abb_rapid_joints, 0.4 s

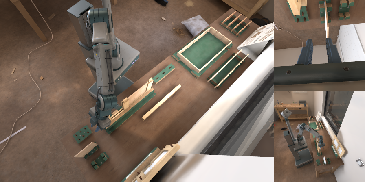R joints 54 16 6 101 -35 48 -105, 348 -466 260, -9 -50 -86, 98 -22 3, 26. Torso joints 471. Base. Camera 560 -458 1041, -19 35 -92, 81 59 5
MoveAbsJ [53.9,15.9,5.9,101.1,-34.7,48.3,-105.4], vmax, fine, tool0;
g_MoveTo 25.6;
Set_torso [471.5];
Set_base [0.0,0.0,0.0];

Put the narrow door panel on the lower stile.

MoveAbsJ [59.3,26.9,3.8,92.3,-34.0,42.3,-111.3], vmax, fine, tool0;
g_MoveTo 27.0;
